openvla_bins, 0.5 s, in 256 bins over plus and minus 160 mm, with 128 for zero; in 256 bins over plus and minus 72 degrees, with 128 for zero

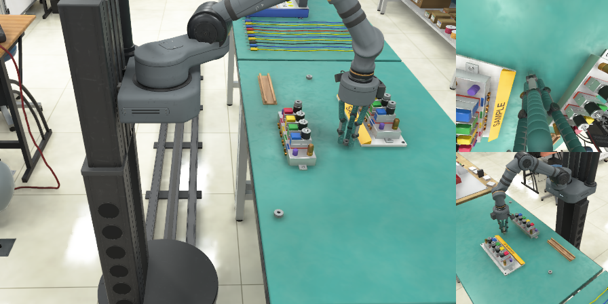R 350 -38 1333, -3 81 59, -44 52 -73, 21. Base. Camera 759, 3 -81 -58

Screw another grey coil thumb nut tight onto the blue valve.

103 109 103 130 77 91 33 128 128 128
